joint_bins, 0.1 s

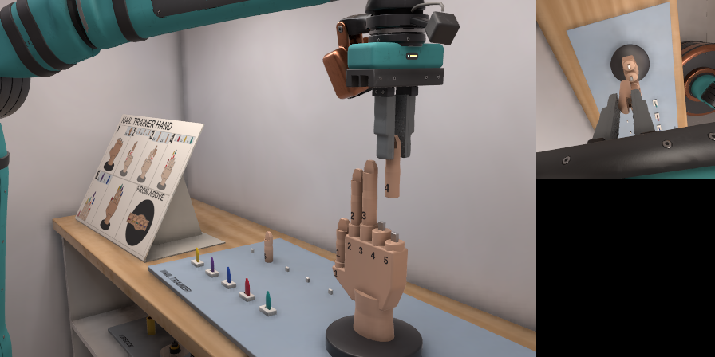R joints 6 2 79 0 99 -128, 667 -60 273, 0 0 -100, -84 -54 0, 17. Camera 525 -694 363, -1 98 -19, 100 1 -2

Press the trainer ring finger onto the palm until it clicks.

128 128 129 128 128 128 0
